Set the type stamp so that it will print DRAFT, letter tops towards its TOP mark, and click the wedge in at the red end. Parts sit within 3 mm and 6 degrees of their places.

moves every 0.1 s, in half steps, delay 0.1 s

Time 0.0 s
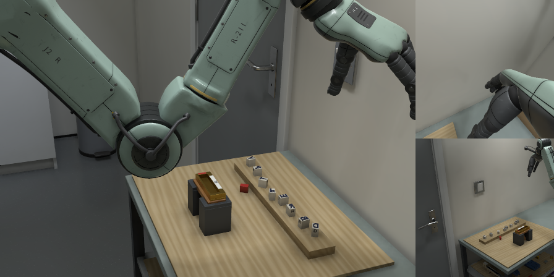C525 R569574450520595522585494447115t519487648i527625649m505626650r484626645e479592442

hold
B495500500
B484500500
B472500500
B467500500
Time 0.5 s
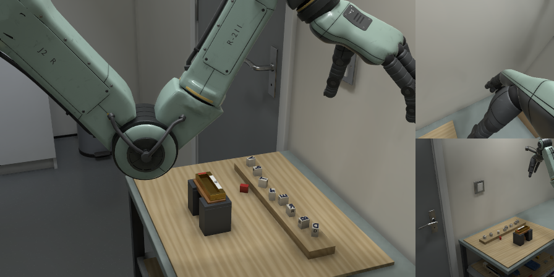C525 R566575449520596522585494447115t519487648i527625649m505626650r484626645e476592441

B471500500
B483500500
hold
hold
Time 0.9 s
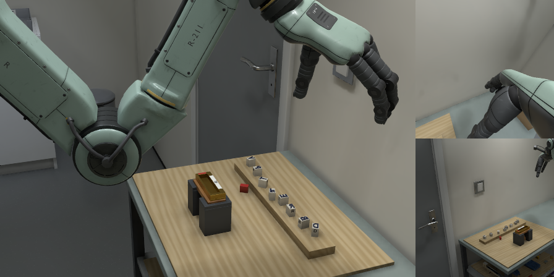C525 R554573444521595522585494447115t519487648i527625649m505626650r484626645e465592436

hold
hold
hold
hold
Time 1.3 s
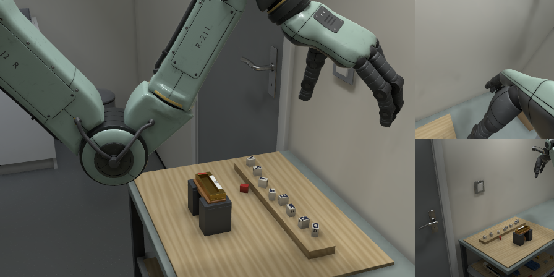C525 R555574444520595522585494447115t519487648i527625649m505626650r484626645e466592436

hold
hold
hold
hold
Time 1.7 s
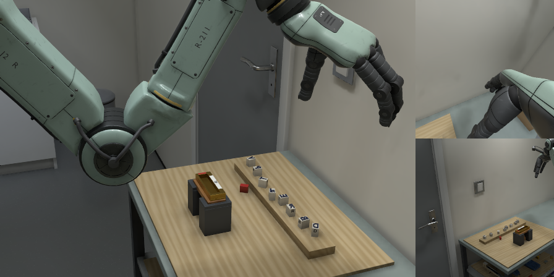C525 R556575445520595522585494447115t519487648i527625649m505626650r484626645e466592436

R497504500e500506500
R500522500e500522500
R501538501e500538500
R503546500e499544499
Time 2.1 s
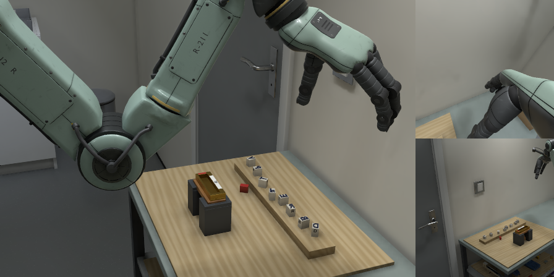C525 R555578444520595522585494447115t519487648i527625649m505626650r484626645e465594436

R500544500e497542500
R499536499e500538500
R499520499e504526502
R500506500
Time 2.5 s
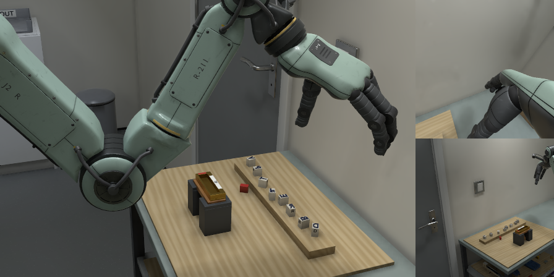C525 R555587444520595522585494447115t519487648i527625649m505626650r484626645e465603436

hold
hold
hold
hold
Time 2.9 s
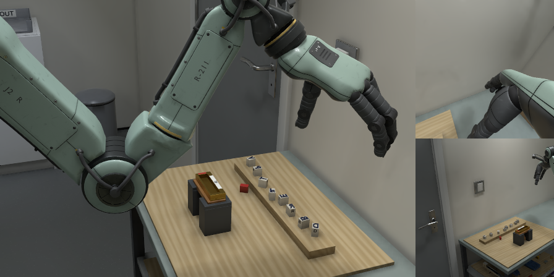C525 R555587444520595522585494447115t519487648i527625649m505626650r484626645e466604436

Rm500499500
Ri498500500m500482499r500490501
Ri495500500m500452485r500456495
Ri493500499m502436458r502427464
Rm503450445r503439441
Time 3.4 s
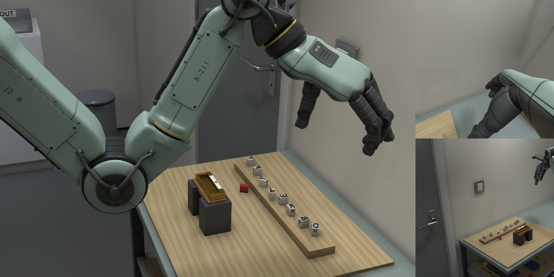C525 R555587444520595522585494447107t519487648i525625649m505602647r484609646e466604436

Rm503477458r503471447
Rm501494481r501495473
Rm500499494r500500490
Rr500500494
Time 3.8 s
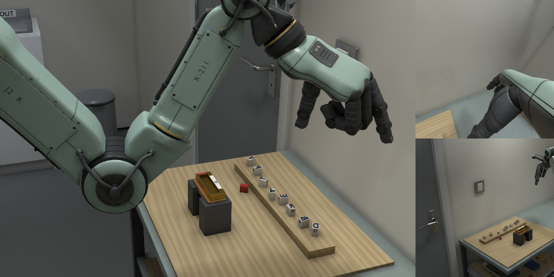C525 R555587444520595522585494447083t520487647i520625648m508553591r487548585e466604436

hold
hold
R500504503499494501500t500503501i500491502
R501510507496486501500t500506501i500487502
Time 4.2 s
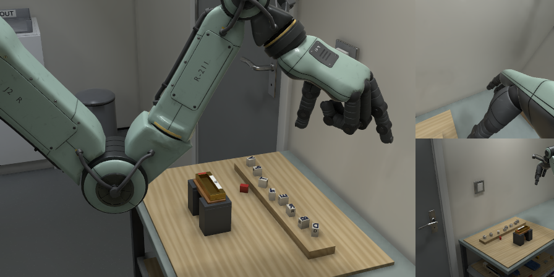C525 R555587445520595522585494447083t520487647i520625648m508552590r487548579e466604436

R501522516491470502500t500509501i500486501
R502534523487454504500t500510500i500489500
R501540528483446502500t500510500i500490500
R500542530482444501500t500510500i500490500
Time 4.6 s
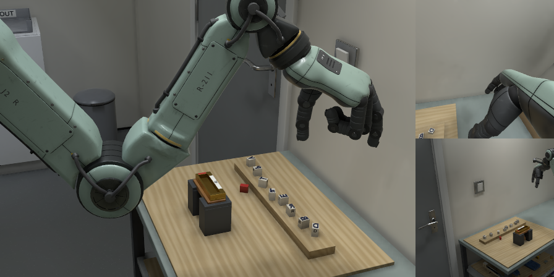C525 R556593448512598518596493472062t520498649i520607650m508552590r487548579e464606434

R499542531483442499500t500510500i500489500
R499542531483442496500t500511500i500489500
R497544530483442494500t500511500i500490500
R497544530483442494500t500511500i500495500
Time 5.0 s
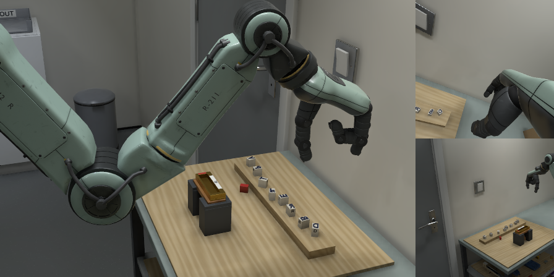C525 R555602455508599508598491517043t520511649i520593650m508552589r487548579e461608433

R496544531483442491500t500511500i500497500
R496542531486442488500t500504499i500493499m500500499
R494544529488442487500t500499500i500499500m500500501
R493544528489442485500t499500500m500500501
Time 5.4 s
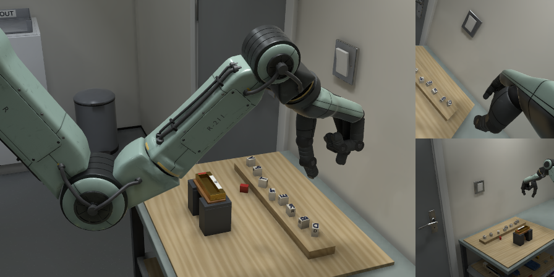C525 R555612461513599500581490558029t520522648i520587650m508552589r487548579e458610432

R493544528491442484500t500503500i500498500m500500501
R494544527492442485500t501513498i501488498m500500497r500501498
R495544524494446484500t500502500i499501500m500500499r500500501
R496538522497452484500m500500501r500500501
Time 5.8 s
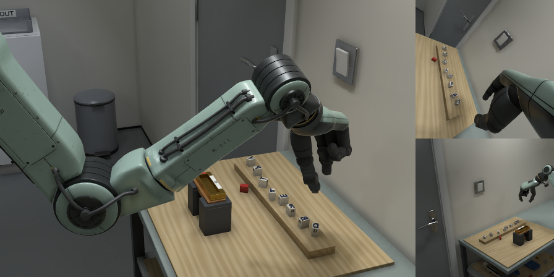C525 R554620466523597500551488585024t520525648i520584649m508552589r487548579e456611431

R495528515499464490500i499507501m500500502
R498514507500480494500
R500506503500492497500
hold
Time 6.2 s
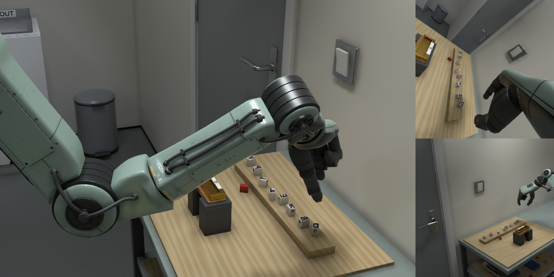C525 R554626470531595505524487596028t519524649i520588650m508552590r487548580e456611430

hold
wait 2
R500508506t500504500i500497500
R499522511500500497500t500505500i500495500
R502546523499500496500t500505500
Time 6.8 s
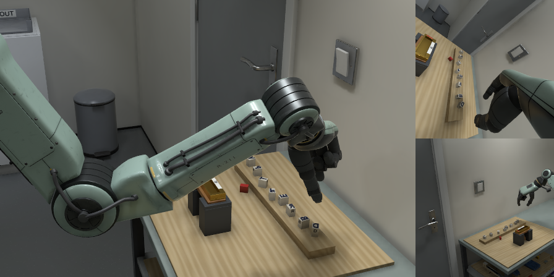C525 R554627471531595505524487596027t519524649i520588650m508552590r487548580e456612430

R503566533499500493500t500504500i500495500
R503576536499500493500t500504500i500495500
R503574536499500493500
R502552526499500493500t501505499i501494499m500500499r500500499
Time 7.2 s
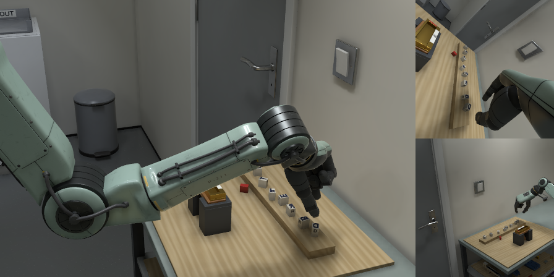C525 R555640477535594505524487596018t519530649i520582650m508552590r487548580e451614432

R499530514500500494500t500500501i500499500m500501500r500499500
R500512506t500502500i500497500r500500499
Rt500508498i501492498m500500497r500500498
Rt500500499i500501500m500499500r500501500
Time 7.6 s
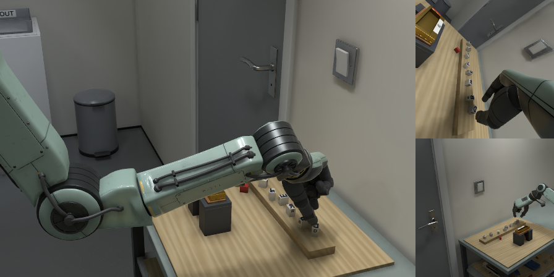C525 R555648481538592504523486596013t520533649i520578650m508553589r487548579e448615433

Rt500498500m500500501r500500501
hold
Rt500498501
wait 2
R501500501496500501500
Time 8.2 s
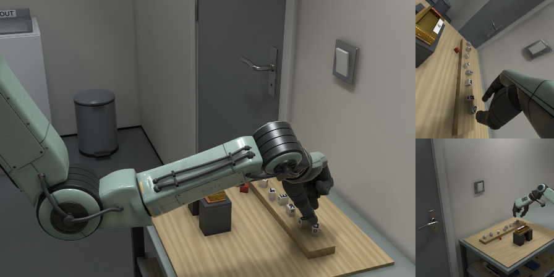C525 R555648481538592504523486596014t520533649i521579650m508553590r487548580e448615433

R504502504491498502500
R508512506486496502500
R510524508481496503500
R508534506484498503500
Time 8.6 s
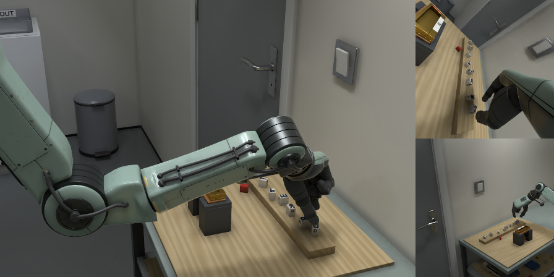C525 R556648481537593501522490597014t520533649i521579650m508553590r487548580e450614435

R504536504t500502500i500499500
R500528500497500500500t500506500i500496500
R499514499
R500504500t500505500i500495500
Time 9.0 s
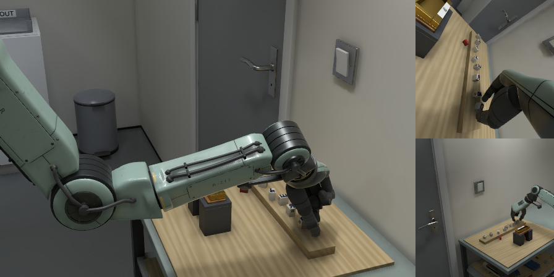C525 R557656482535593492521500598012t520535649i521578650m508553590r487548580e452613436

Rt500501500i500499500
Rt500504499i500496499m500500499r500500499
Rt500508498i501493498m500499496r500500496
Rt501509497i502491497
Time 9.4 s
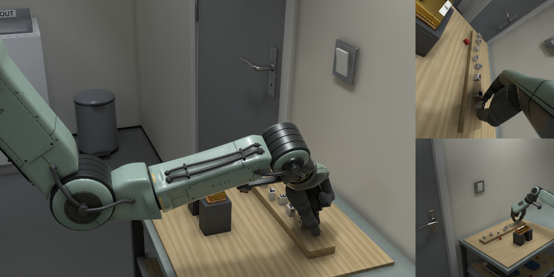C525 R557657482535593492521500598006t520539649i521575650m508553589r487548579e452613436

Rm500500496r500500496
Rt501509498i501491498m500500496r500500497
Rm500500496r500500497
Rm500500496r500501497
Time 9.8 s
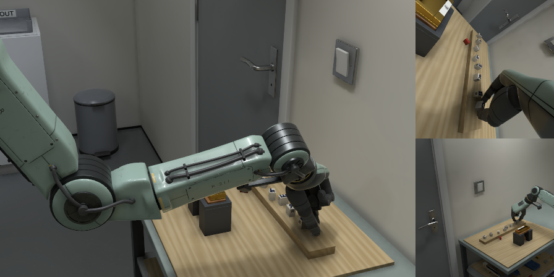C525 R557657482535593492521500598005t519539648i521574650m508552584r487548574e452613436

R500496500
R497488500500502500500m500500496r500501497
R484472503503510500500
R464458508504520499500m500500497r500501497
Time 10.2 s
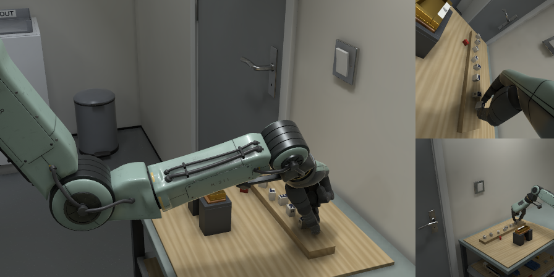C525 R557656482535593492521500598005t519540649i521574650m508553580r487549571e452613436

R444454513507530496500m500501497
R430458518510540496500
R423460519510546496500m500501499r500501499
R418460520510548493500
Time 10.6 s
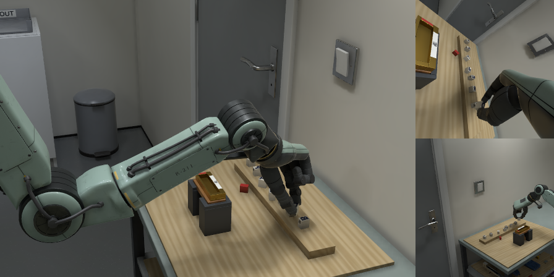C525 R544645485535593489546493588005t519540649i521574650m508554576r487550568e439619436

R417460522509548492500
R416468520509548492500
R417478522509548492500
R418486520508548490500
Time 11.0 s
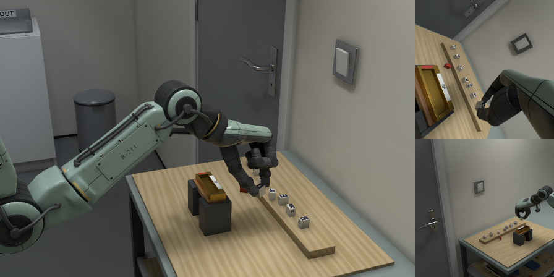C525 R528638488536592484571484569005t519540649i521574650m508554576r486551567e421624435

R421492520505546490500
R423498522505544490500
R435500518503538492500
R457502512500526494500
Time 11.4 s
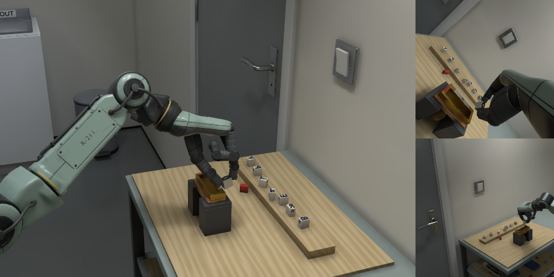C525 R508636493536590476590474536005t519540649i521574650m508554576r486551567e411625433

R478502506500514497500
hold
hold
hold
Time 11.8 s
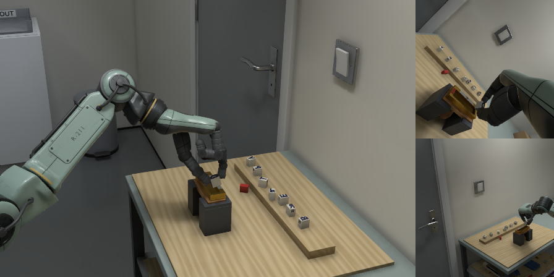C525 R504636494536589473592472528005t519540649i521574650m508554576r486551567e410625433

R499500501
hold
hold
hold
R499510499
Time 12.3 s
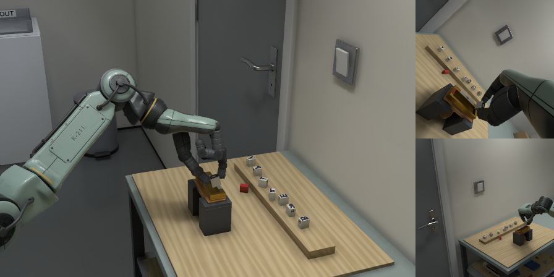C525 R504636494535590473592472528005t519540649i521574650m508554576r486551567e410625433

R499518499500502497500
R499516499
R499510499500500500500
R497506497500500506500
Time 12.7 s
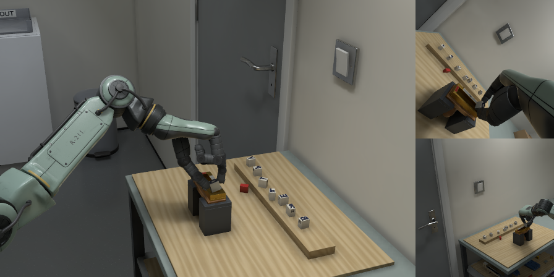C525 R504639494536589473592471527005t519540649i521574650m508554576r486551567e409625432

R496504498498500507500t502509497
R500504500495500513500
R504506502493500520500
R508506500493500522500
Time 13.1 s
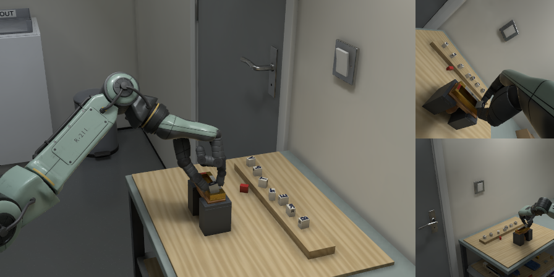C525 R504640494529591471594479528005t520540648i521574650m508554576r486551567e410625434

R511504501493500522500
R507502499495500515500
R506500497498500507500
hold
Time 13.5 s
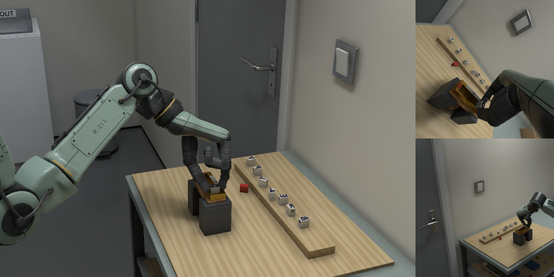C525 R505641494517593467596493529005t520540648i521574650m508554576r486551567e416624440

hold
hold
Rt501504499i501495499
Rt500501500i500501500
Rt500499500
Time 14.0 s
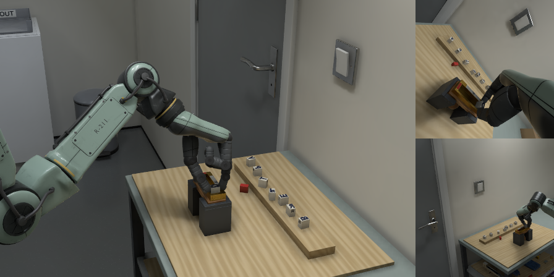C525 R505641493517593467596493528006t520539648i521574650m508554576r486551567e417624440

hold
Rt500499500i500501500
Rt500499500
Rt500496500i499504500
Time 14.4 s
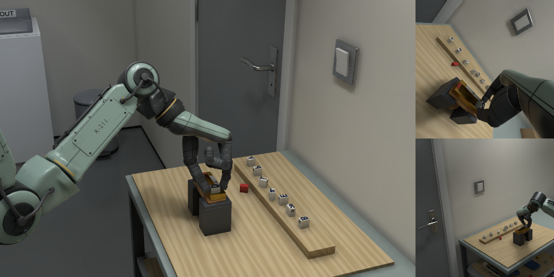C525 R505641493517593467596493528008t520538648i521576650m508554576r486551567e417624440

hold
Rm500498504r500498504
Rt500498500m500497505r500497507
Rm500501506r500498509
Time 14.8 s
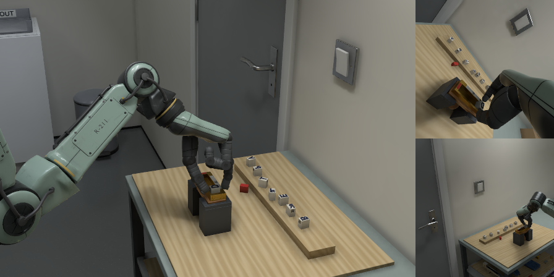C525 R505641493517593467596493528013t520534648i520580650m508553577r487551568e417624440

Rm500500505r500499507
R500496500r500500505
R500492500m499500503
R506482500500494500500m499500503
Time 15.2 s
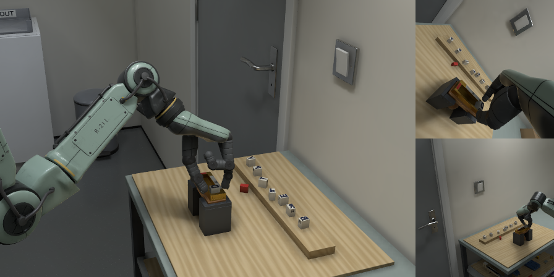C525 R505641493517593467596493528014t520533648i520580650m509552584r487548578e417624440

R517472504500482500500r500500501
R531474504501464501500m500500503
R548484505501446501500m500500503
R556492506500436500500i500497499m500501503
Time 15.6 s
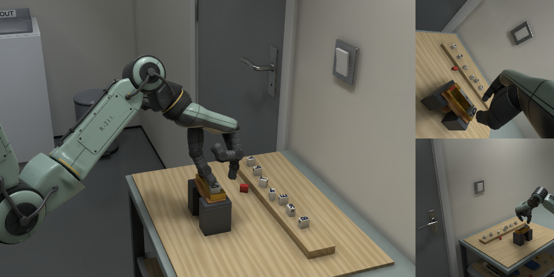C525 R510636494522593471588494547014t520533648i520580650m508552587r487548580e419623440

R558496504500434500500t500504500i501494499m500501501r500500499
R556500506501436501500t500501500i500498500m500501501r500501500
R556502506501438501500t500502500i500498500r500500499
R559500506503436500500t500499500i500502500r500500501
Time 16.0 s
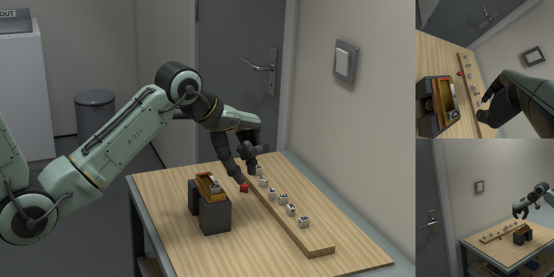C525 R523635496532593484556495583010t520535648i521577650m508553589r487549579e425622439

R561512504503436500500
R562526503501434501500
R557534503501438501500
R551540502501448501500
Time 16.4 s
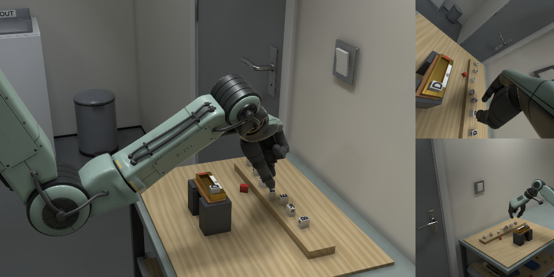C525 R535638498536593499516495599012t520535648i521578650m508553590r487549580e440618439

R545544502501454501500
R534534502501464501500
R521522502500476500500
R510512502500488500500
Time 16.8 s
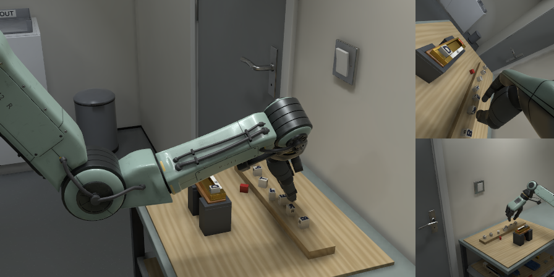C525 R544647499533594512481494598012t520534648i521578650m508553590r487549580e455611440

hold
hold
hold
hold
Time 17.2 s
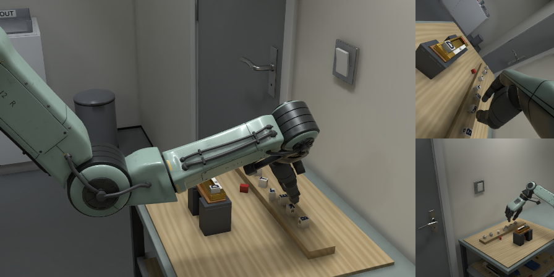C525 R546648499532594514476494597012t520534648i521578650m508553590r487549580e458609440

R501500501499500499500
R501502501497500500500
R503512503494500500500
R504524504492500497500
R504534504
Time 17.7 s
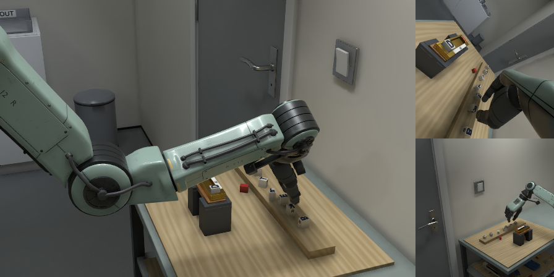C525 R546649499532594511476497597012t520534648i521578650m508553590r487549580e458609441

R501536501t500501500i499500500
R500526500499500499500t500504500i500496500
R500514500
Rt500504500i501496500
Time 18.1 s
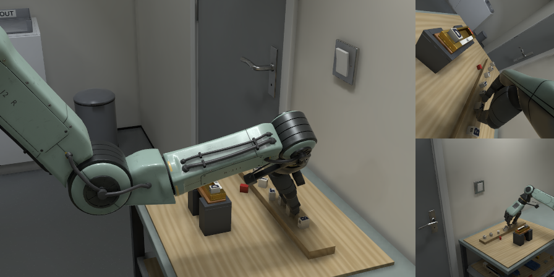C525 R547656500533594509476499597011t520535648i521578650m508553590r487549580e458609442

Rt500499500i500499500
R500500500t500503499i500496499m500500499r500500498
Rt501507498i501493498m500499496r500500496
Rt501509498i501492498
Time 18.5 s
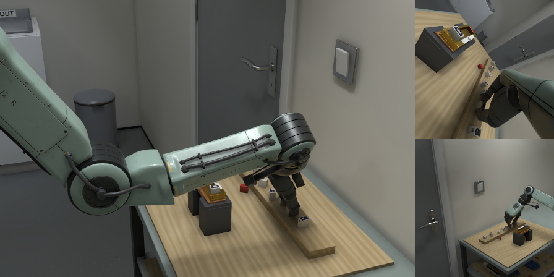C525 R547657500534594509476500597007t520538648i521574650m508553589r487549579e457609442

Rm500500496r500500496
Rt500509498i501492498m500500496r500500497
Ri501491498m500500496r500500497
Rt501509498m500500496r500501497
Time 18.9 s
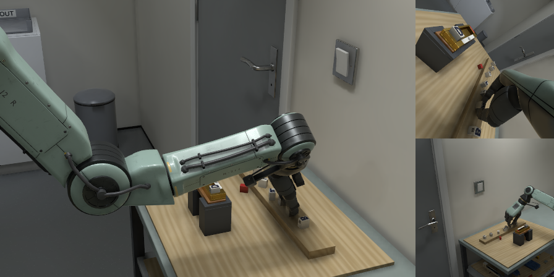C525 R547657500534594509476500597005t519539648i521573650m508553584r487549574e457609442

R500494500
R497486500500502500500m500500496r500501497
R486470499501514501500
R472458499504526502500m500500497r500501497
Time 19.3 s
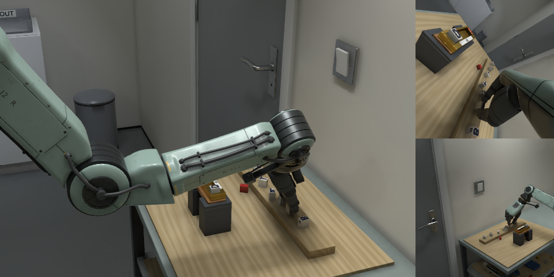C525 R546655500534594508478500598005t519539648i521573650m508553579r487550571e457609441

R459454499507538502500m500501498
R450456499508548500500
R448458499510552499500m500501499r500501499
R443456500511556498500
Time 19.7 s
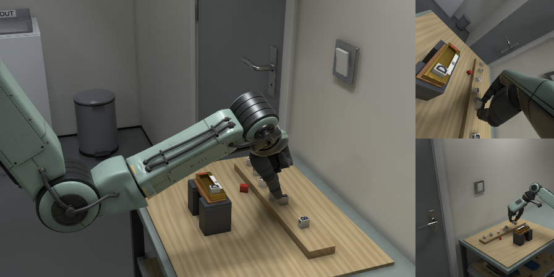C525 R537645499535594502509494599005t520539648i521573650m508554577r487551568e444616439

R442456499510560496500
R439460499510560496500
R441464500509558495500
R443476500507556493500
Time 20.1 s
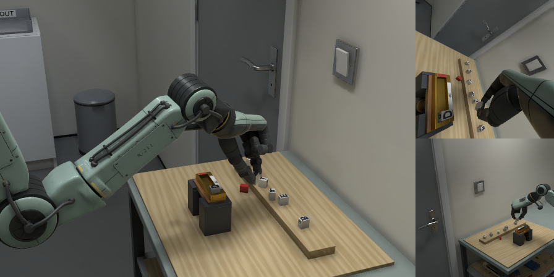C525 R524636499536593494550486585005t520539648i521573650m508554576r486552568e426622437

R446490500507554493500
R448500499507554493500
R448504499505554493500
R448508499503552492500
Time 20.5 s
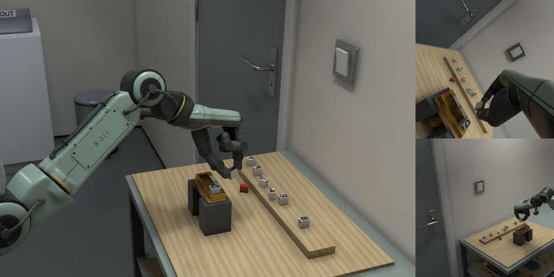C525 R514633498537592486576479561005t520539648i521573650m508554576r486552568e414625434

R453508499502548493500
R467506503500534494500
R481504503500520497500
hold
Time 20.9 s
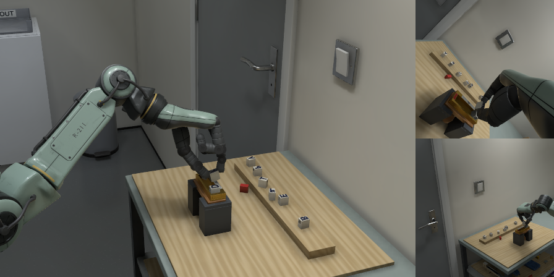C525 R503634498536590476591472530005t520539648i521573650m508554576r486552568e411625434

R499500499
hold
hold
hold
R500508500500502497500
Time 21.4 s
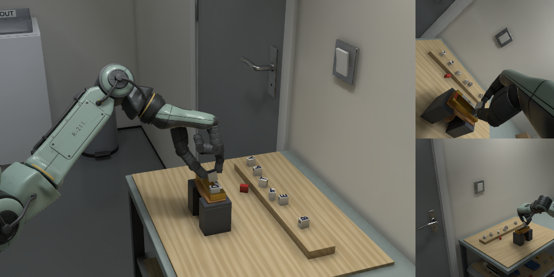C525 R503634498535590475592472528005t520539648i521573650m508554576r486552568e411625435

R500516497
R500518497500500497500
R500516497
R499514499
